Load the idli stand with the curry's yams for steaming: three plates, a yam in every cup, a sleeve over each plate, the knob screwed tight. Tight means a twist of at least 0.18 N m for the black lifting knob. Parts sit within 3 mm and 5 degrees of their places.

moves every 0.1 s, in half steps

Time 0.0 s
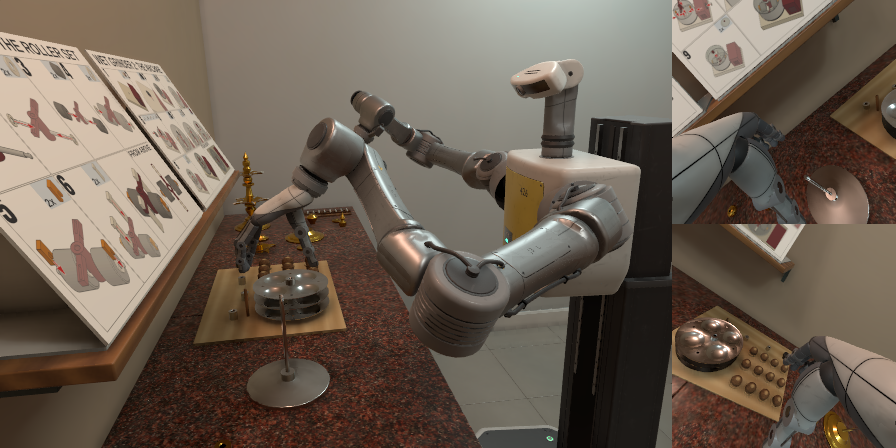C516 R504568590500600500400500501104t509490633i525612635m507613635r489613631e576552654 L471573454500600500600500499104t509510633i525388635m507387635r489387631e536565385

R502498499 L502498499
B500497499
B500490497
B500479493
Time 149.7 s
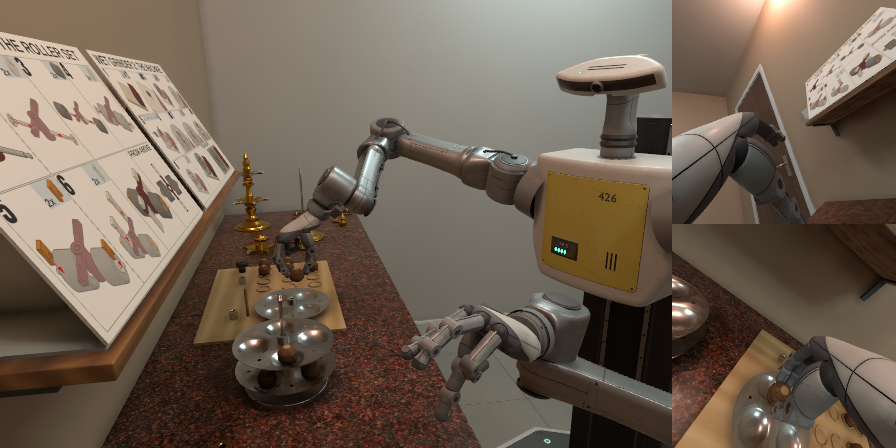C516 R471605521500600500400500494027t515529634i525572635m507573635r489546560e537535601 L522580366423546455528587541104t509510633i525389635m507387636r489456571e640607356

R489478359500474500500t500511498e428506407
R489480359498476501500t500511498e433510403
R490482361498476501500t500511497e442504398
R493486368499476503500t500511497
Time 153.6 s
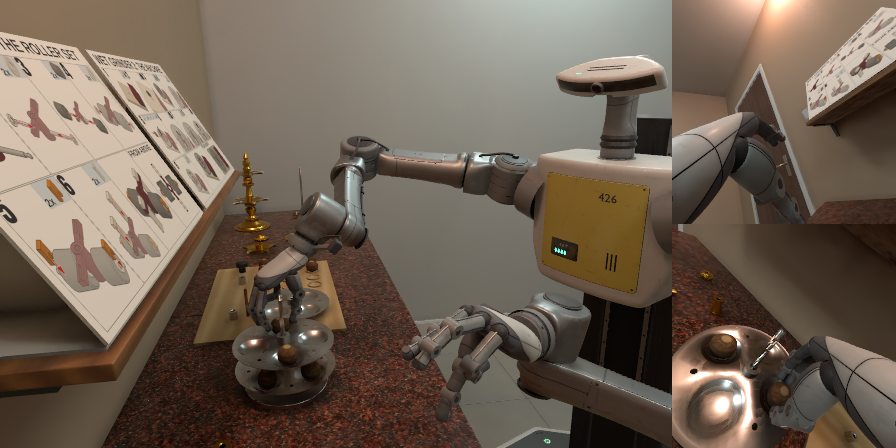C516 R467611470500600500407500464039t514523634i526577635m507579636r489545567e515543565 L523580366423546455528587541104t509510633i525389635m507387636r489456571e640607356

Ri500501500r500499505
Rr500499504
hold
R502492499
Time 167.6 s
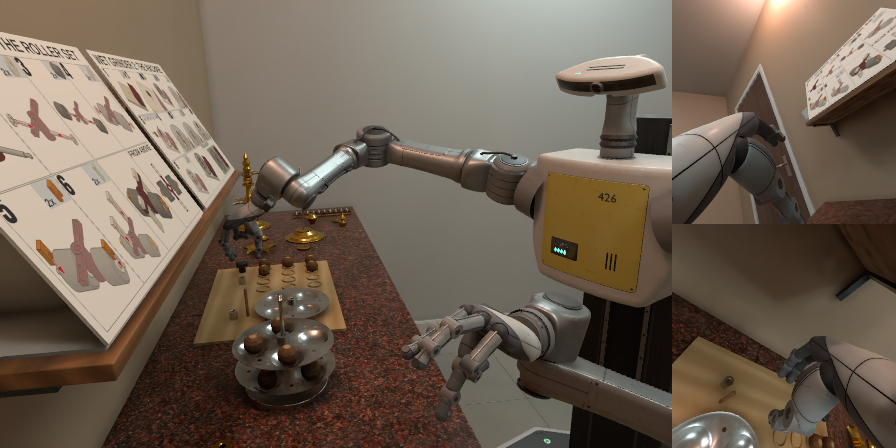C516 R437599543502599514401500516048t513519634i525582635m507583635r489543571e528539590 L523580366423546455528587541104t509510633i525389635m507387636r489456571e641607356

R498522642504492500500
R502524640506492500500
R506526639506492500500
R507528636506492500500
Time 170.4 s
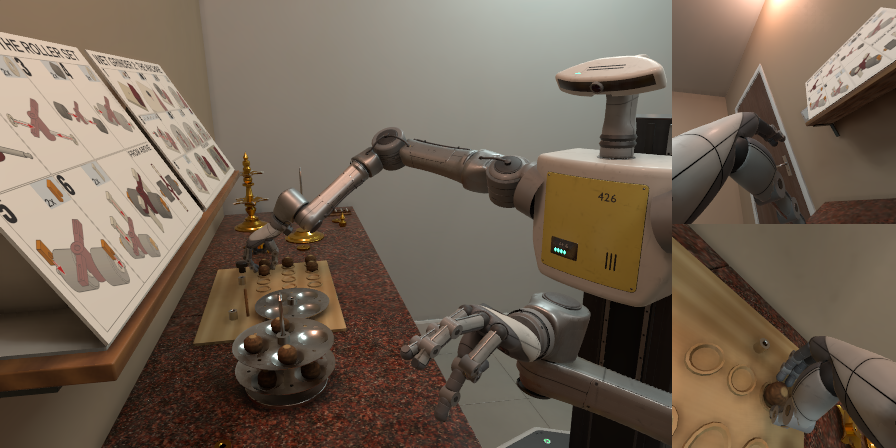C516 R439630597502598521400500505034t514525634i525575635m507575635r489543571e542544610 L522580366423546455528587541104t509510633i525389635m507387636r489456571e641607356

Rt500503500i500495500m500495500
Rt500503500i500495500m500495500
Rt501504500i500495500m500495500
Rt500499500i500500499m500495500
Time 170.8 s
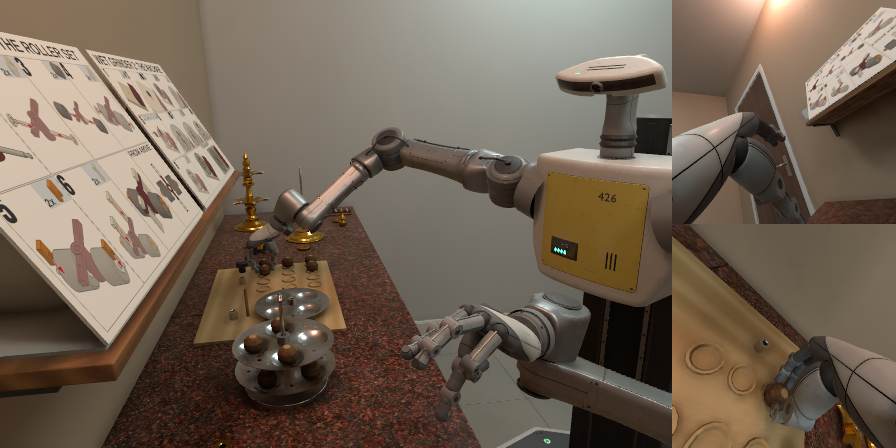C516 R439630597501598521400500505028t514526634i526570636m507570636r489543571e542544609 L522580366423546455528587541104t509510633i525389635m507387636r489456571e641607356

Rt500503499i500498499m500499499
Rt501508499i499496499m500498499r500500498
Rt501512498i499495499m499497498r500500497
Rt501509499m499497499r500500497
Rt501508499i500495499m500496499r500500497
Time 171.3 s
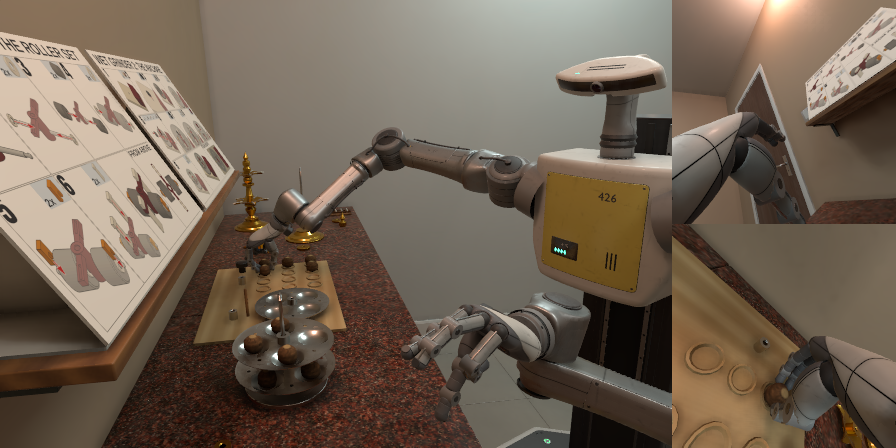C516 R439630597501598521400500505027t515527634i525570635m506570635r489543568e542544610 L522580366423546455528587541104t509510633i525389635m507387636r489456571e641607356

R502496499t500508498r500500497
R502486499t500509498r500500497
R503472497t500509498i499495499r500501497
R508452488498498501500t500509498r500501497
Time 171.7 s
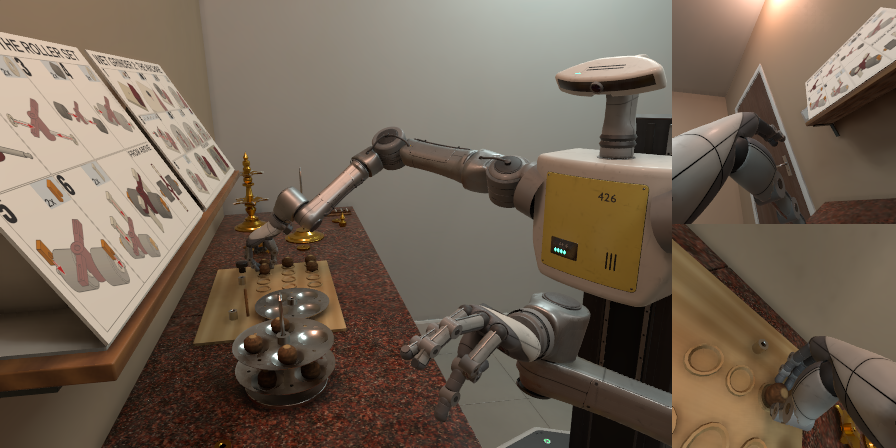C516 R439628597501598521400500505027t515527634i526570636m507570636r489544565e543543610 L522580366423546455528587541104t509510633i525389635m507387636r489456571e641607356

R516440475498494501500t500509498r500501497
R531444447500486500500t500510498i499494498m499495498r500501497
R547460420502478499500t500510498
R559468396500472500500t501511498r500501499
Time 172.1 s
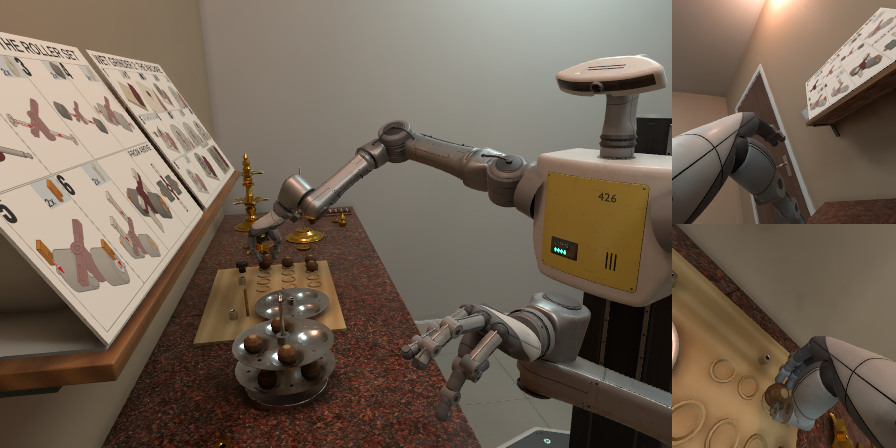C516 R444618587499598521400500496026t515527634i526569635m506570635r489545561e548539613 L523580366423546455528587541104t509510633i525389635m507387636r489456571e641607356

R567472385500470500500t501511497m500495498r500501499
R571472377499468498500t501511497
R570472373499466498500t500511497
R567472372499466498500t500511498
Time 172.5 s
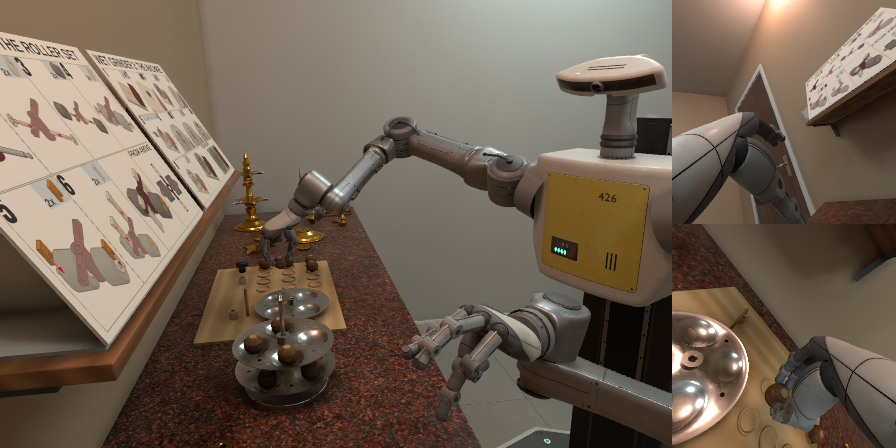C516 R457612563494598521403500474026t515527634i526569635m507570635r489546560e551536614 L523580366423546455528587541104t509510633i525389635m507387636r489456571e640607356

R562474371499466498500t500511498e481496484
R557476369497466499500t500511498e472498476
R556476365497464499500t500511497
R551478365499464498500t500511497
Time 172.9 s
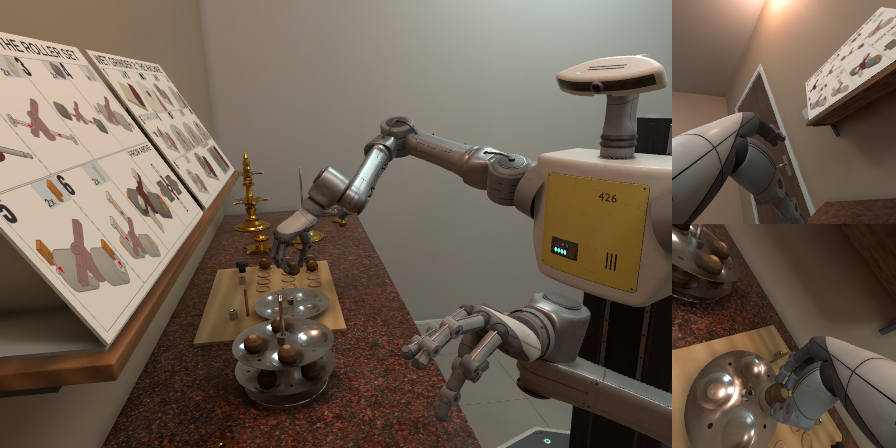C516 R469607537490598518412500452026t515527634i526569635m507570635r489546560e547536611 L522580366423546455528587541104t509510633i525389635m507387636r489456571e640607356

R547480365499464498500t500511497
R542480362500466500500t500511498
R538482364500464500500t500511498e438508434
R533482361497464499500t500511498e437504423
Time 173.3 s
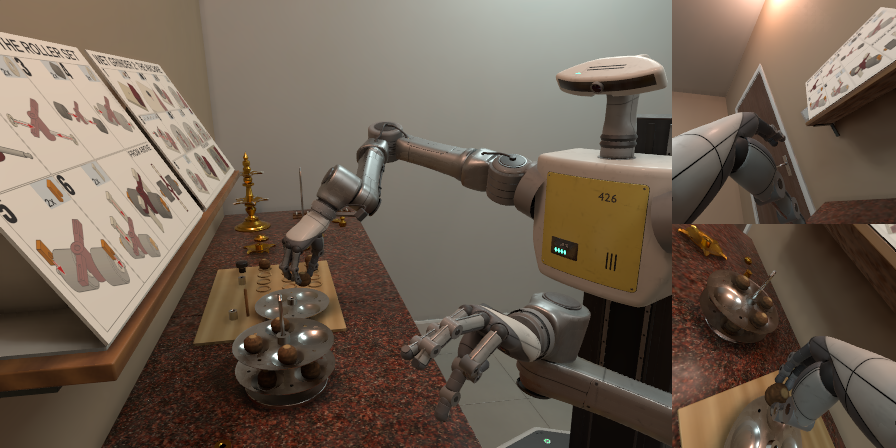C516 R477604509486598516427500432026t515527634i526569635m507570635r489546560e535538600 L522580366423546455528587541104t509510633i525389635m507387636r489456571e640607356

R530484360497464499500t500511497e438504415
R527486362498464501500t500511497
R523488363500464500500t500511497
R519488369500466500500t500511498i499494499
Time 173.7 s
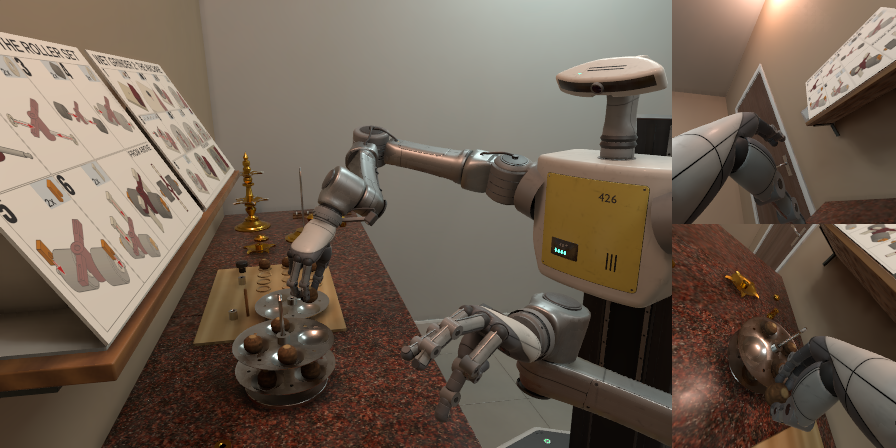C516 R481602484483598512444500417026t515527634i526569635m507570635r489546560e523539582 L522580366423546455528587541104t509510633i525389635m507387636r489456571e640607356

R517490380498470501500t500511498
R513508410498476501500t500511498
R509524439498484501500t500511498
R505532468498490501500t500511497e487520471
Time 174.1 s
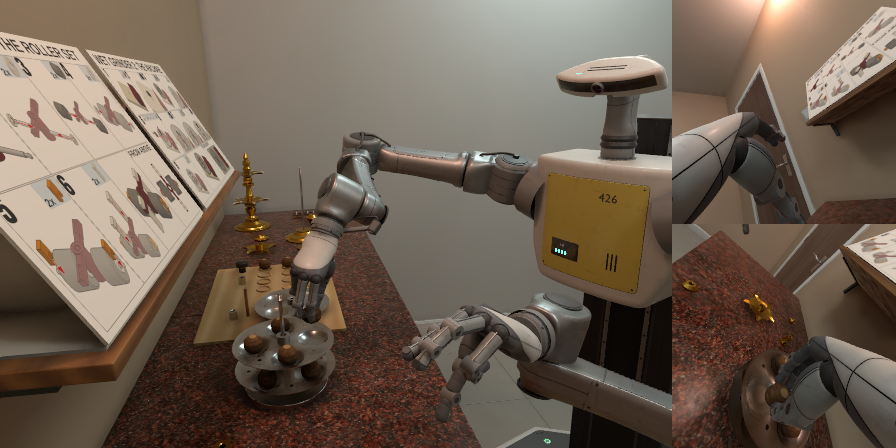C516 R484603460481598509463501407026t515527634i526569636m507570635r489546560e516542567 L523580365423546455528587542104t509510633i525389635m507387636r489456571e640607356

R504528488t500511497e493516488
R502516499t500511497e497512497
Rt499511498e498506494
Rt499511498
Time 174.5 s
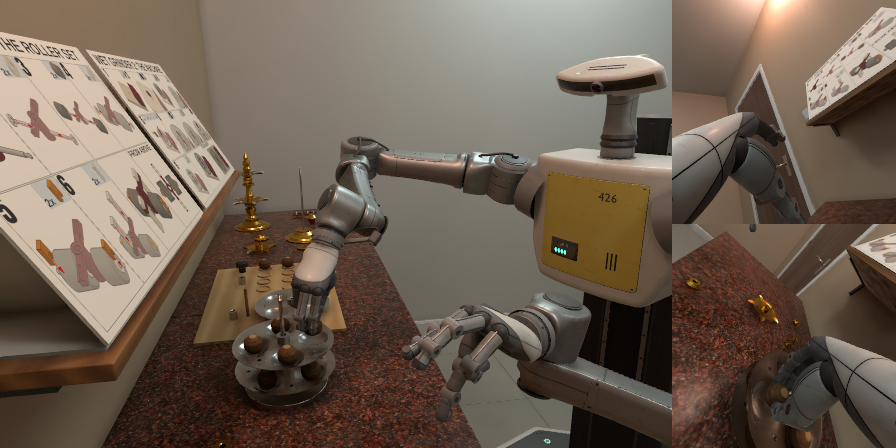C516 R484607458481598508464500407026t515527634i526569636m507570635r489546560e516544565 L523580366423546455528587541104t509510633i525389635m507387636r489456571e641607356

R503498501t499511498
R503500501t499511498
R503506501t499511498
R502514499t499511498
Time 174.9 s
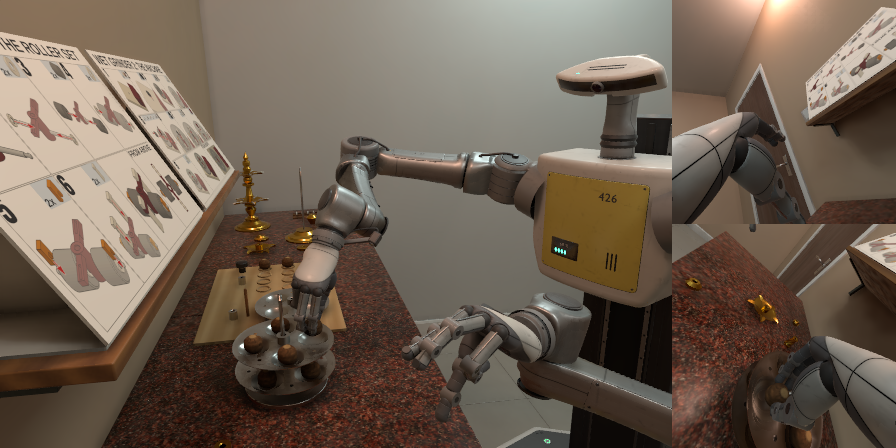C516 R484608458481598507464500407026t515527634i526569636m507570635r489546560e516544565 L523580365423546455528587541104t509510633i525389635m507387636r489456571e641607356

R502518499t499511497
R503516501t499511497
R503510501t499511497i499493498
R503504501t499508498i499495498m500497499
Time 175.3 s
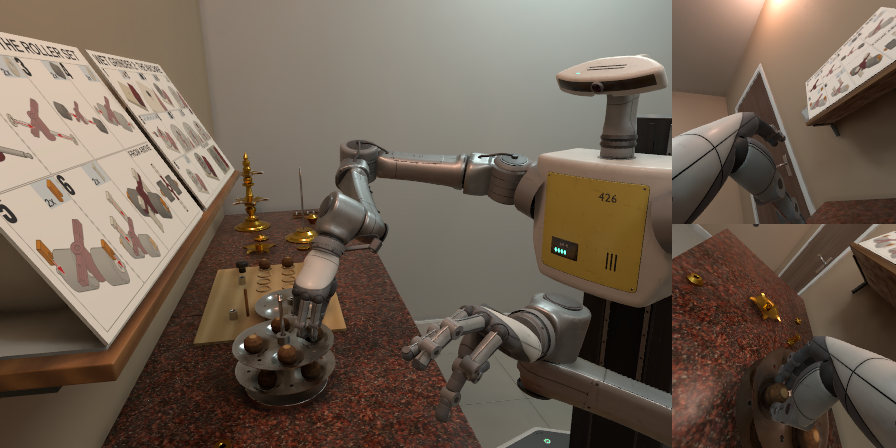C516 R484611458481598508464500407026t515527634i526569636m507570635r489546560e515546565 L523580365423546455528587541104t509510633i525389635m507387636r489456571e640607356

Rt500503500i500498500m500499500
Rt500500501i500501500m500501500
Rt500499500
Ri500501500m500501500
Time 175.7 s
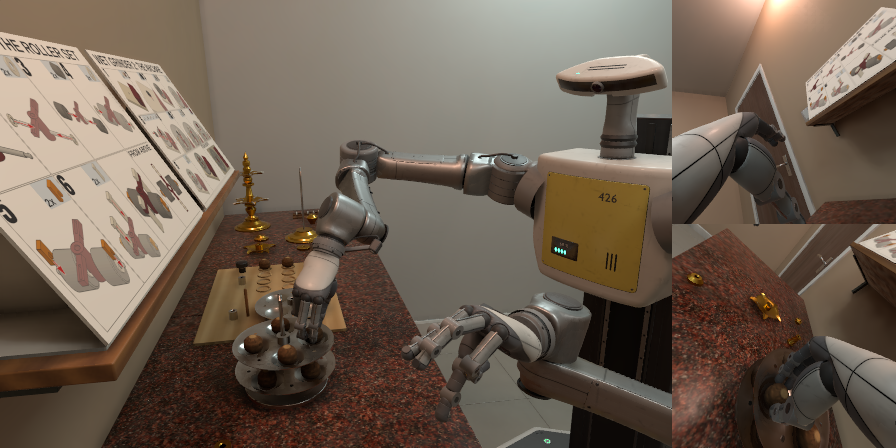C516 R484611458481598507464500407029t514526635i526570636m507571635r489546560e515546565 L523580365423546455528587541104t509510633i525389635m507387636r489456571e640607356

Rt500499499i500501500m500501500
Rt500497500i500503500m500503500
Rt499495500i500507500m500507500r500499503
Rt500497500i500507500r500498506
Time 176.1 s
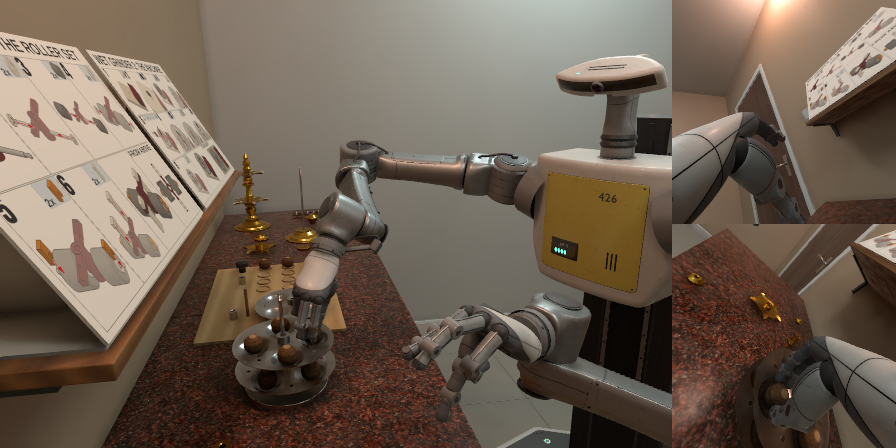C516 R484611458481598507464500407035t514523634i526574636m507574636r489546561e515546565 L523580365423546455528587541104t509510633i525389635m507387636r489456571e640607356

Rt500499500r500497507
Rt500502500r500498507
Rr500500505
hold
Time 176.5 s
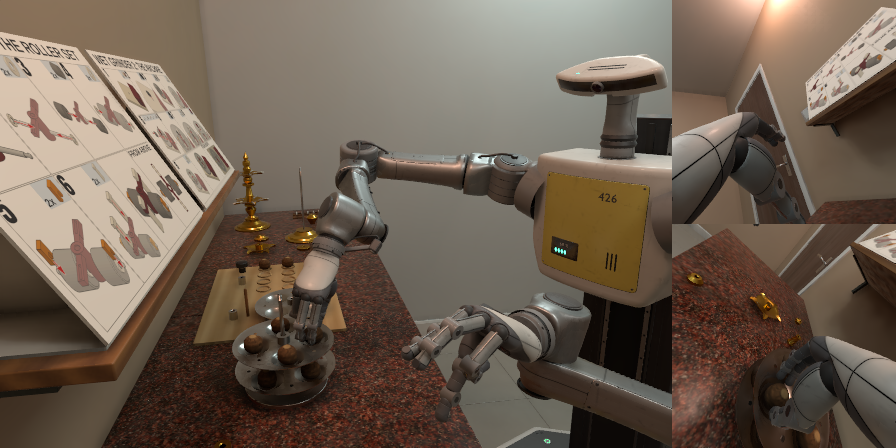C516 R484611458481598507464500407040t514522634i526578636m507578636r489543569e515546565 L523580365423546455528587541104t509510633i525389635m507387636r489456571e640607356

hold
Rr500500501
hold
R501500504
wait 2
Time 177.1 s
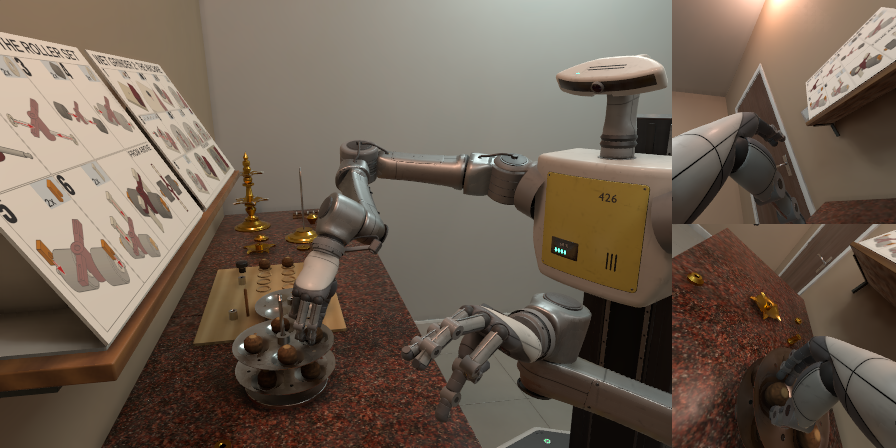C516 R484611459481598507464500407039t514523634i526578636m507578636r489544571e515546566 L523580365423546455528587541104t509510633i525389635m507387636r489456571e640607356

hold
R503486501
R503470501
R503444501
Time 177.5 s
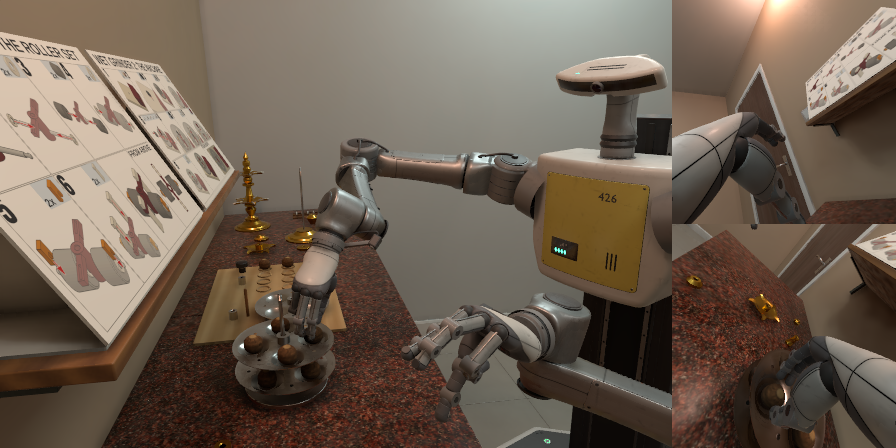C516 R484609459481598507464500407039t514523634i526578636m507578636r489544571e515545566 L523580365423546455528587541104t509510633i525389635m507387636r489456571e640607356

R502422499
R501398502
R498390505500504500500t500502500i500498500m500498500e513442499
R488404519497514499500t500504499i500497499m500498499e515448505
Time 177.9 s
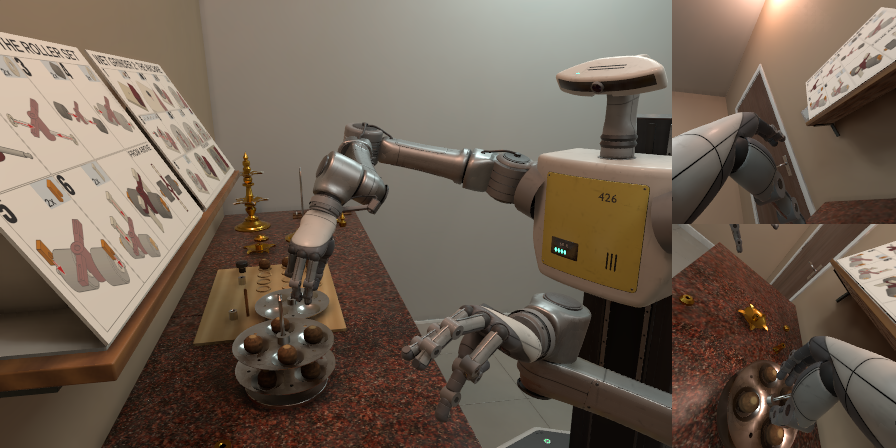C516 R484588459481598507463499407037t514524634i526578636m507577636r489544571e518535567 L523580365423546455528587541104t509510633i525389635m507387636r489456571e640607356

R475432535497524499500t500501500i500498500m500498500
R461466555497534497500
R452490565495542498500
R448506571492548497500
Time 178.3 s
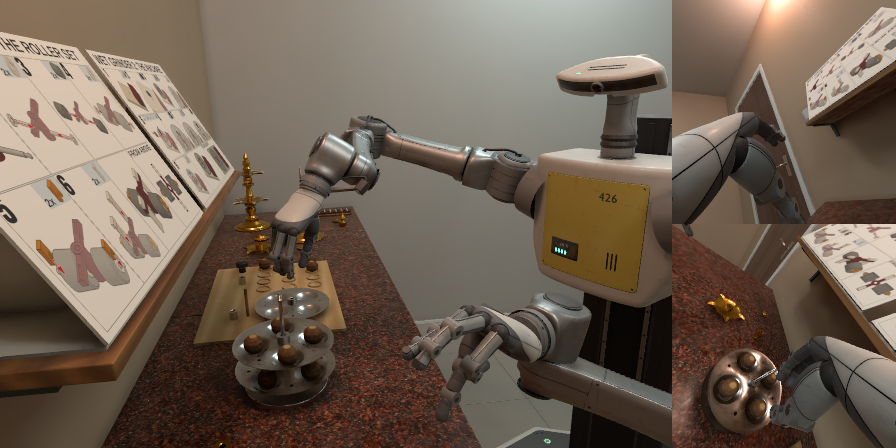C516 R475582471485598508440498420035t514525634i526576636m507576636r489544571e521531572 L523580366423546455528587541104t509510633i525389635m507387636r489456571e640607356

R447510574493548498500
R447512574495548498500t500501500
R447514574495548498500e508506521
R447516574495548498500
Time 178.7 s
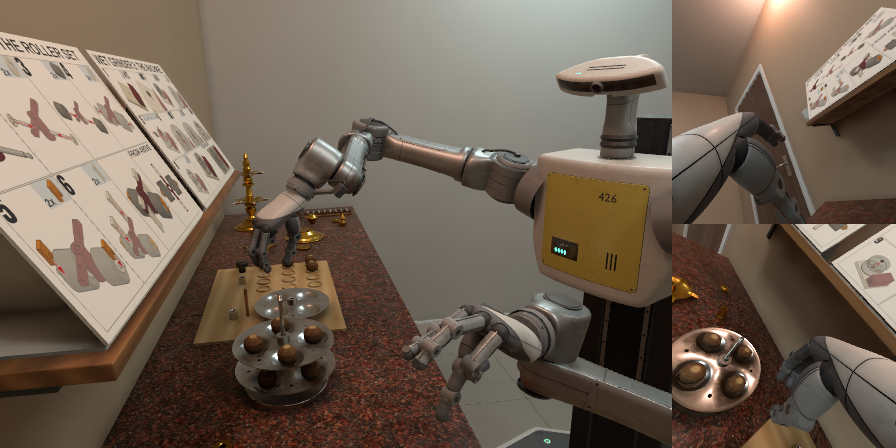C516 R464585486490599508417496445035t514525634i526576636m507576636r489544571e523533579 L523580366423546455528587541104t509510633i525389635m507387636r489456571e641607356

R448516571495548498500
R449520573495548498500
R449522573495548498500
R449524573495546498500
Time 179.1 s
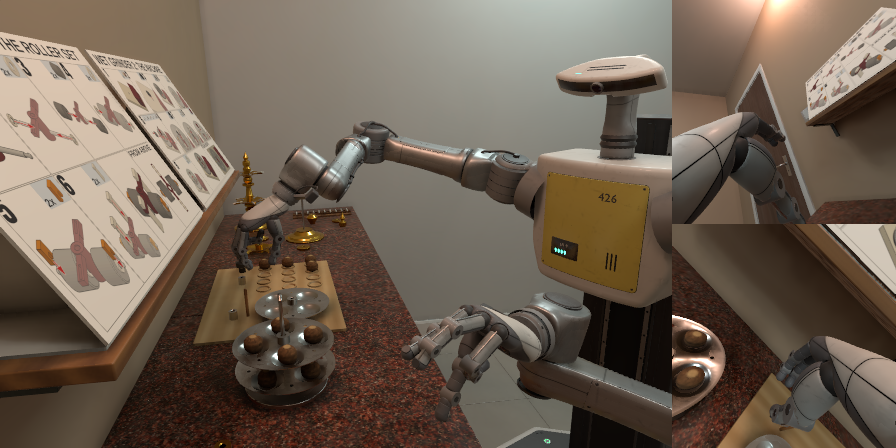C516 R453590501495600506403497476035t514525634i526576636m507576636r489544571e524535583 L523580366423546455528587541104t509510633i525389635m507387636r489456571e640607356

R451522568496544500500e498508501
R461520555496536500500
R469514544496530500500
R474516538497526499500
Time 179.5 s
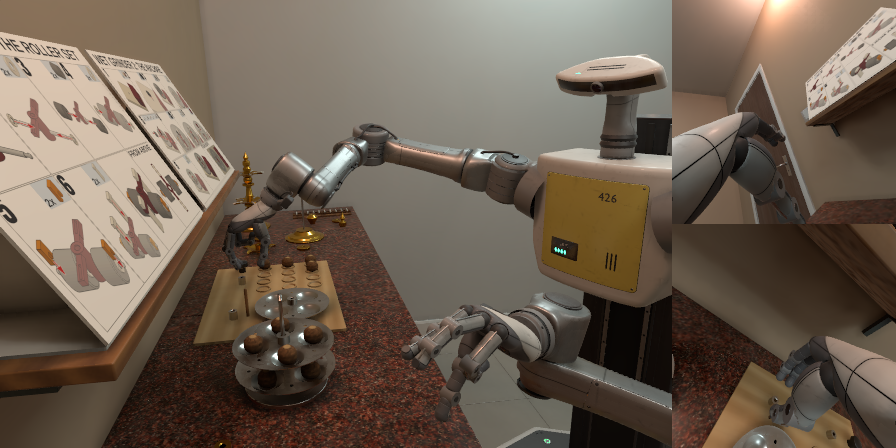C516 R445594512498600503400498501035t514525634i526576636m507576636r489544571e524537584 L523580366423546455528587541104t509510633i525389635m507387636r489456571e640607356

R471520537498526501500
R464536546497530499500
R456554553497534499500
R455570549496532500500
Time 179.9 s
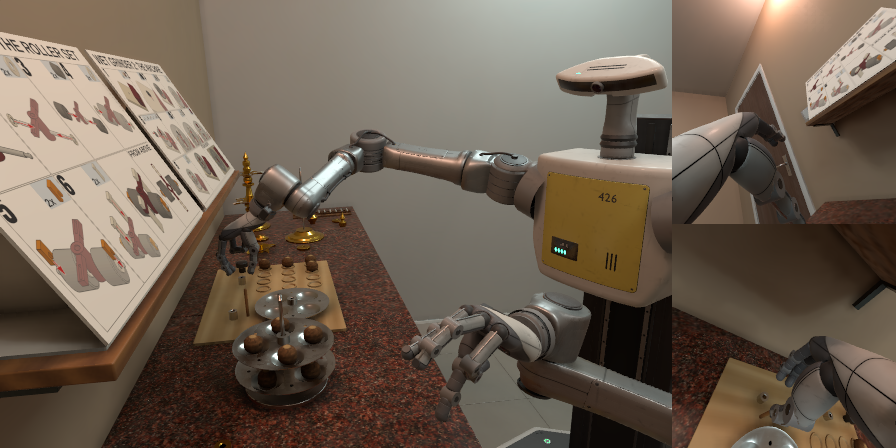C516 R437603521500600502403499523035t514525634i526576636m507576636r489544571e523541582 L523580366423546455528587541104t509510633i525389635m507387636r489456571e640607356

R459582539496526500500
R467584525498518501500e480540471
R475578514500510500500
R484556504501504502500
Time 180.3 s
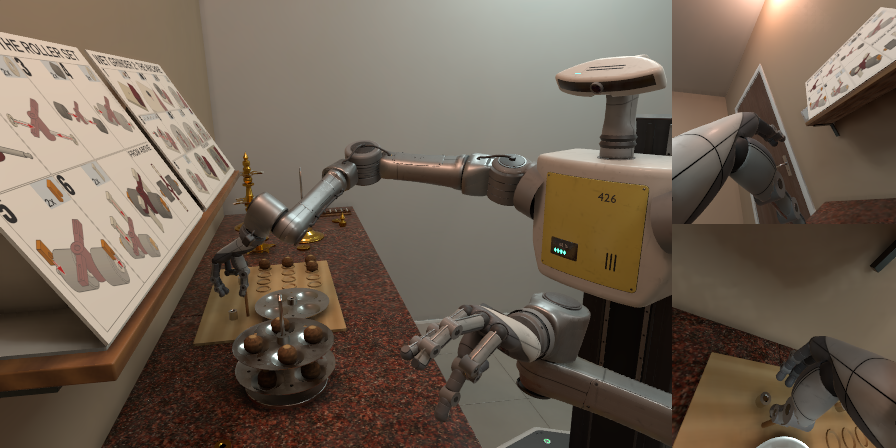C516 R430620526501600500406501534035t514525634i526576636m507576636r489544571e519549578 L522580366423546455528587541104t509510633i525389635m507387636r489456571e640607356

R494536500
R498514501
R502504499
hold
hold
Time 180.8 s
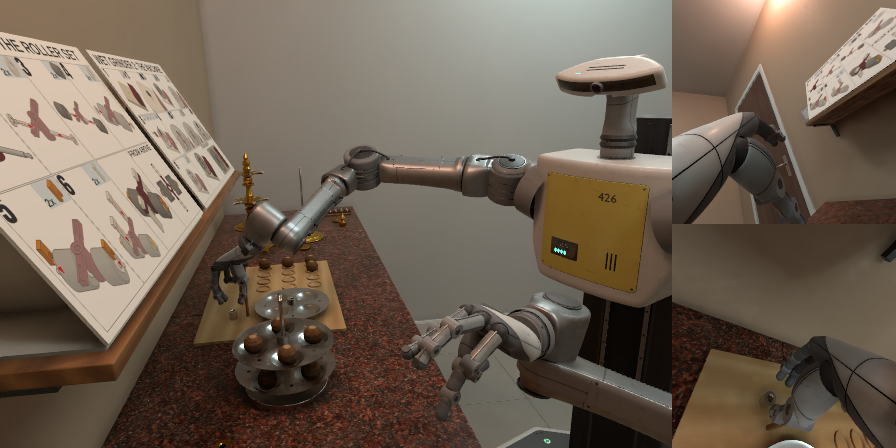C516 R429623526500600500406500534035t514525634i526576636m507576636r489544571e519552577 L523580366423546455528587541104t509510633i525389635m507387636r489456571e640607356

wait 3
R504496499
hold
R502496499
hold
hold
R504506499
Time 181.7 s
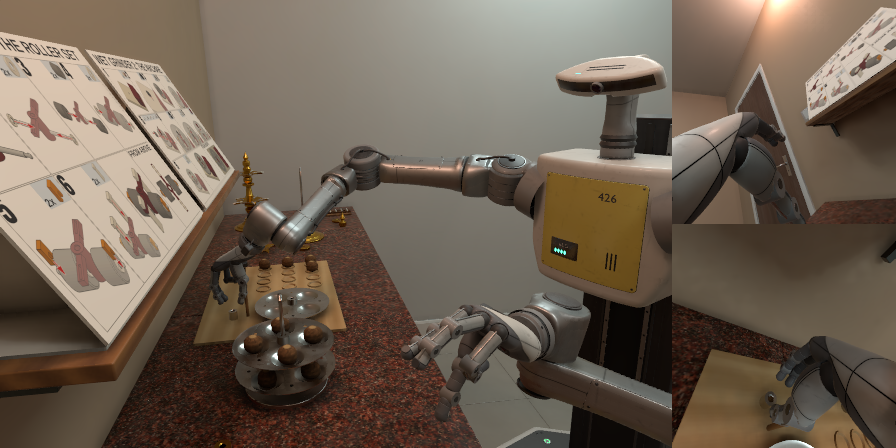C516 R429623526500600500406500534035t514525634i526576636m507576636r489544571e519552577 L522580366423546455528587541104t509510633i525389635m507387636r489456571e640607356

R503514497t500502500i500497500m500498500
R503528497t501505500i500494500m500495500
R502534499i500494500m500495500
R503532501t501504500i500494500m500494500
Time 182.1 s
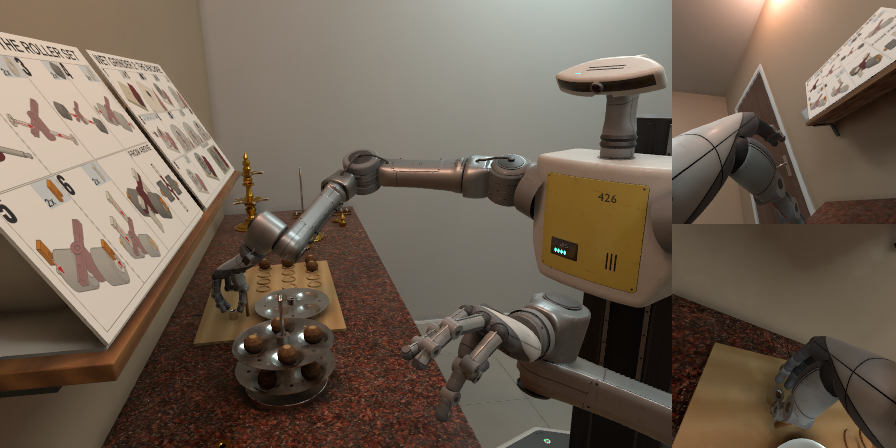C516 R429629526500600500406500534025t515530634i526570636m507571636r489544571e518555576 L522580366423546455528587541104t509510633i525389635m507387636r489456571e640607356

R502522499t501504500i500494500m500494500
R504510499i500494500m500494500
Rt501504500i500493500m500494500
Rt500499500i500498500m500494500
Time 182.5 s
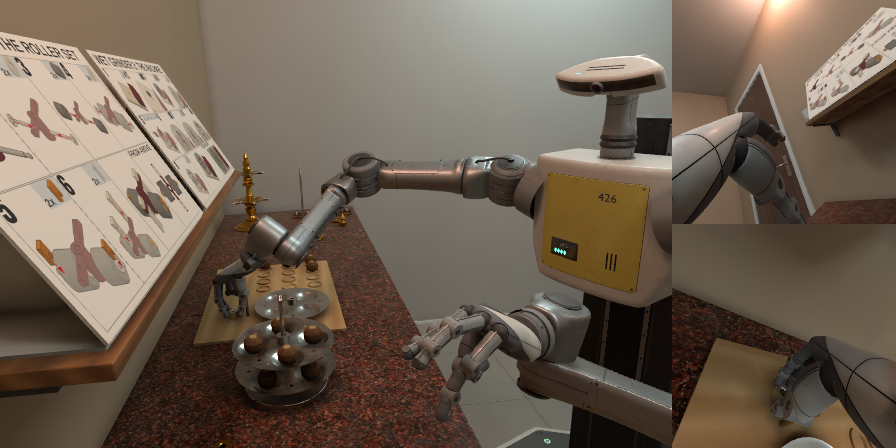C516 R429632525500600500406500534017t515532635i526564636m507564636r489544571e518556576 L523580366423546455528587541104t509510633i525389635m507387636r489456571e640607356

Rt500501500i499497499m500499499
Rt501507498i499496498m500498498r500500499
R502498499t501513497i499494498m500497498r500500497
Rt501514496i499494498m500496498
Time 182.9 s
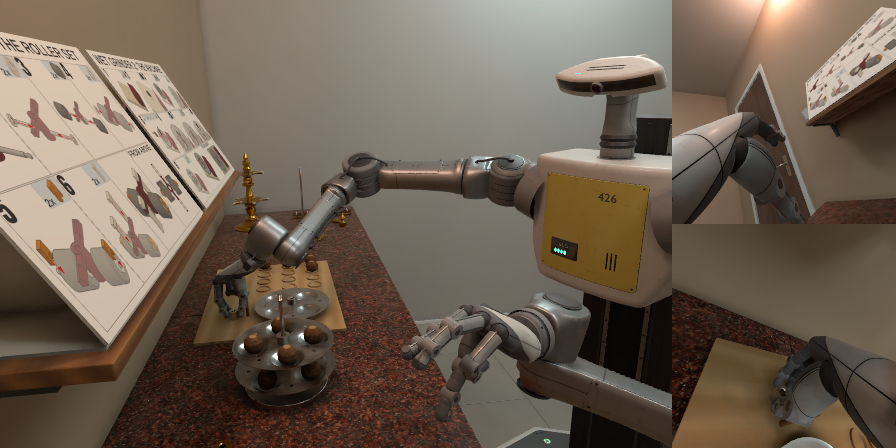C516 R429632525500600500406500534015t516533634i526564636m507563635r489544569e518556576 L522580366423546455528587541104t509510633i525389635m507387636r489456571e640607356

Rt501513497i499493498r500500497
Rt501512497m500495498r500500497
Rt501512497r500500497
R502496499t501512496i498492497r500500497
